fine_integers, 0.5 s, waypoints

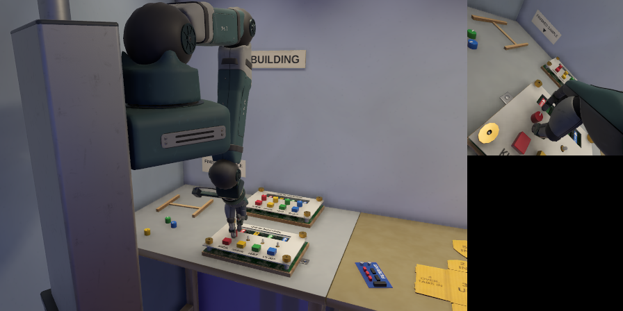R 368 215 56, 0 0 -100, 84 54 0, 18, tips 15 24 124, 15 70 125, 7 43 74. Base. Camera -223 -601 550, 56 79 -26, 81 -58 -1
36835,21545,5553,15051,27573,2,1810,1466,2370,12411,1513,7012,12533,653,4348,7387,0,0,0

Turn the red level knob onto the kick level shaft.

36242,21875,5541,14810,27702,-2,1745,1435,2425,12406,1499,6991,12527,649,4313,7386,1,0,1
